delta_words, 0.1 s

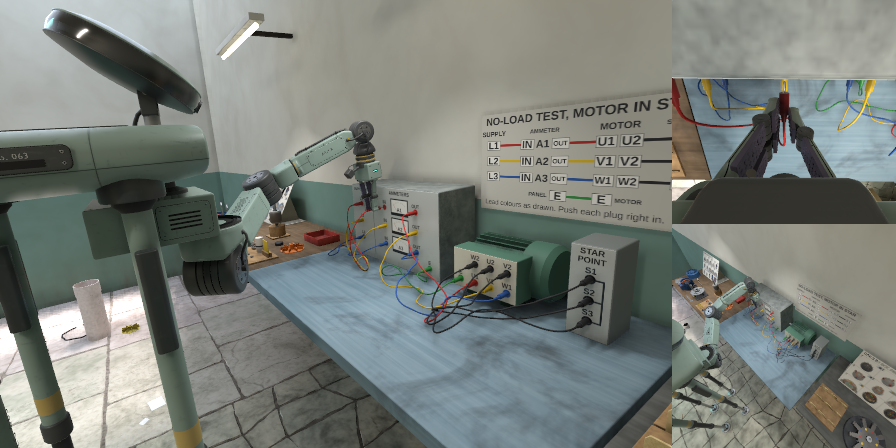R 106 219 1170, 10 99 6, 53 0 -85, 11. Base. Camera 437, -2 23 97, 100 8 0

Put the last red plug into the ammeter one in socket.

R right 6 away 3 tipaway 0 close 11
